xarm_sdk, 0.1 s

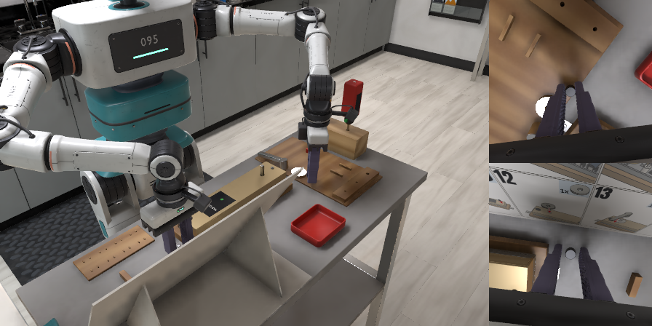R 493 -179 13, 0 0 -100, 7 -100 0, 28. L 498 245 32, 0 0 -100, 72 -69 0, 16. Base. Camera 1088 -489 696, -64 53 -55, 65 76 -2
right.set_servo_cartesian([492.9, -179.3, 12.6, -179.9, -0.1, 4.1])
right.set_gripper_position(186)
left.set_servo_cartesian([498.2, 245.3, 32.2, 180.0, 0.3, 46.4])
left.set_gripper_position(106)
base.move(0.0, 0.0, 0.0)

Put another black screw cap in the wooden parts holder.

right.set_servo_cartesian([492.9, -179.4, 12.5, -179.8, -0.1, 4.1])
left.set_servo_cartesian([499.4, 246.2, 21.2, 179.9, 0.1, 46.4])
left.set_gripper_position(0)
